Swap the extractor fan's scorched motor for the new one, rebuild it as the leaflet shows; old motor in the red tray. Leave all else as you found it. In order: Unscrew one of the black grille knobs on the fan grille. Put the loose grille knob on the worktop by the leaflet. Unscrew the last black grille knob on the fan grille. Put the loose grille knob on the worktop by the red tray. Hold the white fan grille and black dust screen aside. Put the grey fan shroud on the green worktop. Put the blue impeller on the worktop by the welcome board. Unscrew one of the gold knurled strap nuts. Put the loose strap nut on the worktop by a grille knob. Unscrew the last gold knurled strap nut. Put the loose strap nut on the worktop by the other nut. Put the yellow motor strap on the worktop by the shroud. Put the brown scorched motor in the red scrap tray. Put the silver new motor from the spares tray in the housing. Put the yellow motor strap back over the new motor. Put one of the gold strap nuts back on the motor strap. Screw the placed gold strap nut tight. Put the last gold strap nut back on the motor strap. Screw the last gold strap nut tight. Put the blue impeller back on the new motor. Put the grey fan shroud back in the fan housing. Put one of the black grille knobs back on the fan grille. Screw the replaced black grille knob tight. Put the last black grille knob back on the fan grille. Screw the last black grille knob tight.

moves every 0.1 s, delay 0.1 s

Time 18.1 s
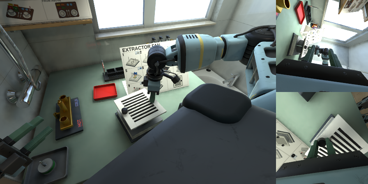C543 R518610355500600500496500400025e591538339 L431582303546500589500400500045e376578182 E461543

R500501499499446500500
R500501499499446500500
R500501499499446500500e500499500
R500501499499446500500
R500501499499446500500
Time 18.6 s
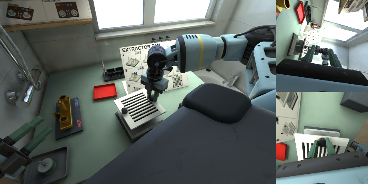C543 R517610355500600501582501443025e591539339 L431582303546500589500400500045e376577183 E461543

R500501499499446500500
R500501499499446500500e498498501
R500501499499446500500
R500501499500445500500
R500501499500449500500
